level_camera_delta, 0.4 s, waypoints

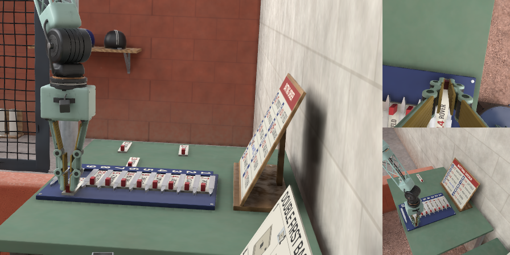R -292 441 1498, 1 100 -1, -100 1 7, 11. Camera 489, 1 19 98, 100 -4 0

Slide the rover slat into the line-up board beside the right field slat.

R505501559501500500489
